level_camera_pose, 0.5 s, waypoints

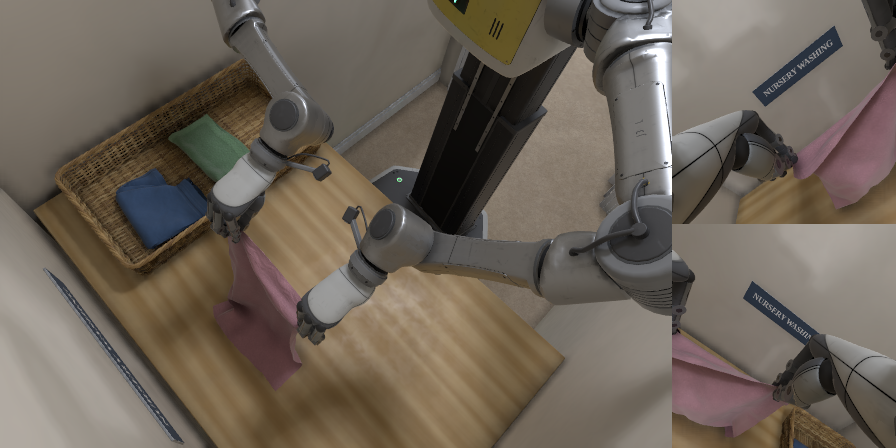R -134 813 398, -19 96 -18, -70 -27 -67, 0, tips 17 44 135, 25 54 136, 6 53 136, -12 52 132. L 4 849 245, -19 97 -17, 73 25 64, 0, tips 20 -55 132, 29 -58 137, 6 -48 132, -11 -51 132. Base. Camera 1089, 5 89 46, 100 -6 0
R466703350481596482430473433000t500500500i500500500m500500500r500500500 L501712311481597483573525564000t500500500i500500500m500500500r500500500 B500500500

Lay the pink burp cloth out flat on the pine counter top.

R473709356481596481431473433001t502521492i497489496m499493497 L509720319481597483573525564000t502483492i492521491m500501499
